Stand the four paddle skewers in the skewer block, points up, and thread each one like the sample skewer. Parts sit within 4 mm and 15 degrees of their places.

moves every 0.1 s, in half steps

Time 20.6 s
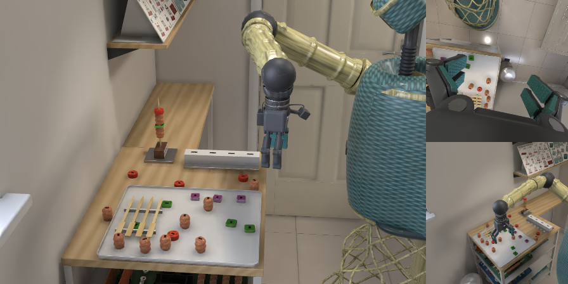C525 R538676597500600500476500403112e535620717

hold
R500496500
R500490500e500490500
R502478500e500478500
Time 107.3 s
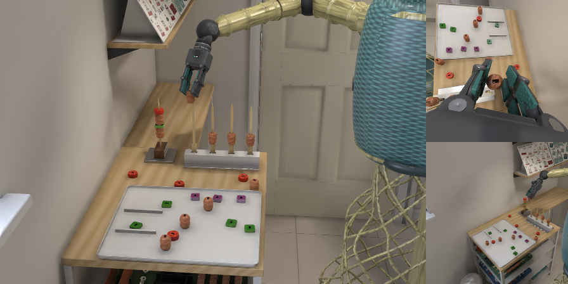C525 R476684745472579446411500546032e594624840

hold
hold
R505502517
R510506535
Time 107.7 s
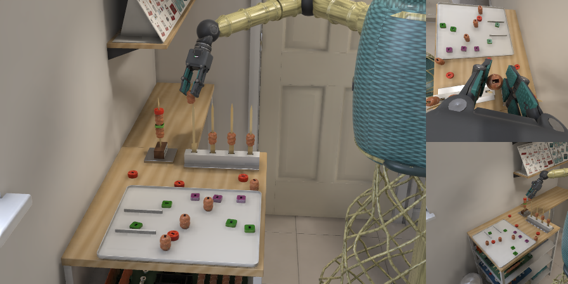C525 R477684747472579446411500546032e595624840

R509510531
R505516517
R501524504
R500530498
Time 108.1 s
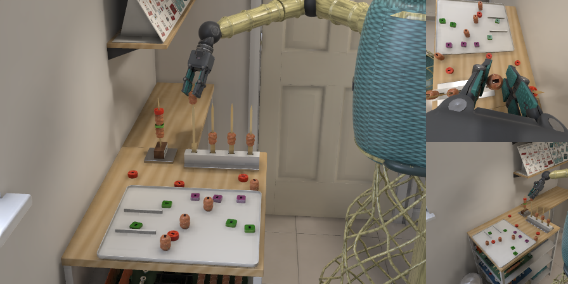C525 R478688751472579446411500546032e598626841

R502538498
R500548502
R498566502
R498582502
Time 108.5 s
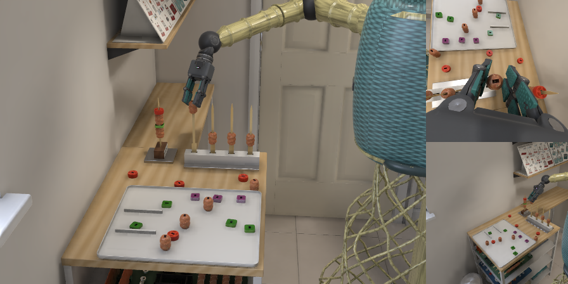C525 R478699752472579446411500546032e597630841

R500588502
R502588502
R501586504
R500580502e495542493
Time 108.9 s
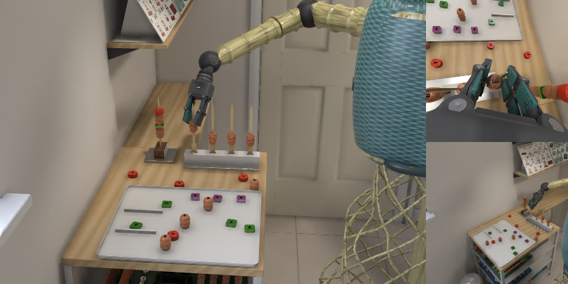C525 R478718752472579445411500546032e595637839

R500564502
R500544500
R500520500
hold
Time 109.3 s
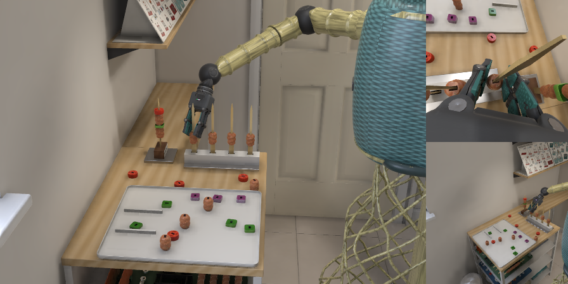C525 R478728753472579445411500546032e594643838

hold
hold
R500500500500500500514
hold
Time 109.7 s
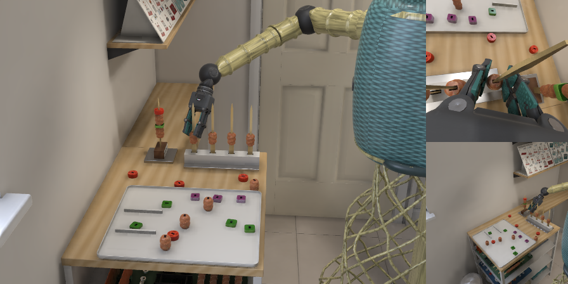C525 R478728753472579446411500546039e594643838

hold
hold
hold
hold
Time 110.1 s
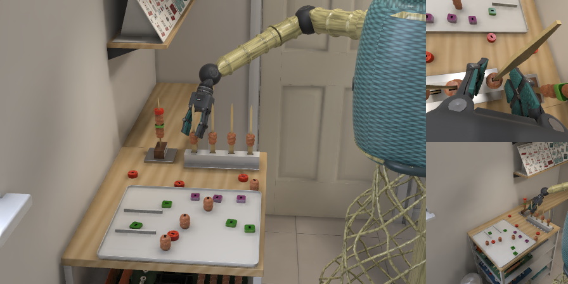C525 R478728753472579446411500546047e594643838

R502468498
R502434498
R500406498
R499396492
